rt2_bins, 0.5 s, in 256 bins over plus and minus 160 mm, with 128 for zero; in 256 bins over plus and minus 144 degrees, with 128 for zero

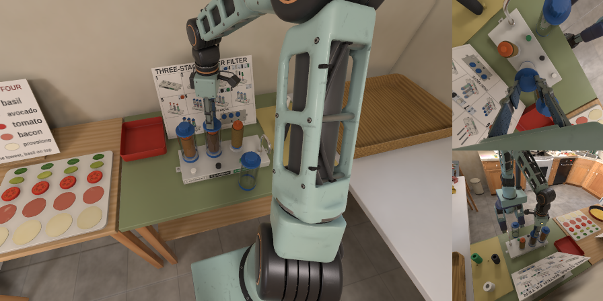R 521 24 217, -1 0 -100, -93 38 1, 36. Base. Head -15 52. Camera -8 116 715, 60 -16 -78, -26 -96 0

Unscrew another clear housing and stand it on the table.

0 128 128 128 128 128 181 206 128 128 128 128 128
